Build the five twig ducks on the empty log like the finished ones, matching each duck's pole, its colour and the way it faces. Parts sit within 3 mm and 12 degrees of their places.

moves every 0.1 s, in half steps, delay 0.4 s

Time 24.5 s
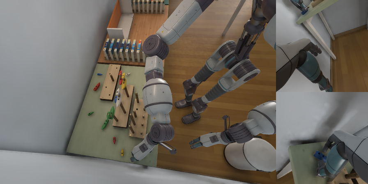C562 R484715266488599508418494444018t525531634i526585635m509554593e510641391 L584744284500600500596500528119t521514652i530370654m506370654e707656332

Rt500503500i501495500
Rt500503500i500495500
Rt500504500i500495500
Rt500501499i500498499
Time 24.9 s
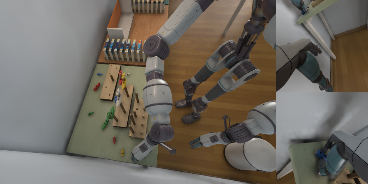C562 R484716266487599508418494444011t524534633i526578635m509554593e510642391 L584744284500600500596500528119t521514652i530370654m506370654e707656332

Rt501504498i501496497m500500497
Rt501507497i502493496m500499496
Rt501507497i501493496
Rt500509497i501492497m500500496
Rt501509497i501492497m500500496
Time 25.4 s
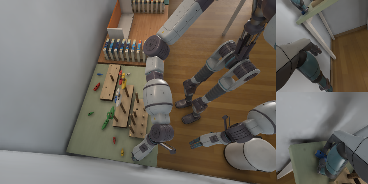C562 R484716266487599508418494444008t524536634i526575636m509554593e510642391 L584744284500600500596500528119t521514652i530370654m506370654e707656332

Rm500500496
Rm500500496
R500494500
R500484500m500500496
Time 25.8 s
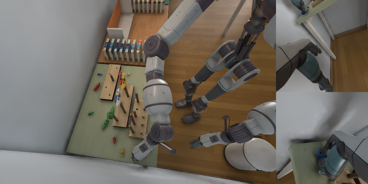C562 R484716266487599508418494444007t524537633i527574635m509553588e510642391 L584744284500600500596500528119t521514652i530370654m506370654e707656332

R500460500e483480505
R500434502m500501497e474472505
R500410502e470464506
R500400502502498498500e470464506
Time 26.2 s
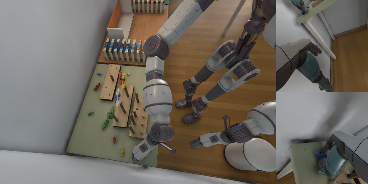C562 R484716266488599508418494444006t524537633i527574635m509554583e510642391 L584744284500600500596500528119t521514652i530370654m506370654e707656332

R492392507502494498500m500501499e465458513
R482390517500488498500e455454528
R459390540500472500500e438446565
R433392568500456500500e423436603
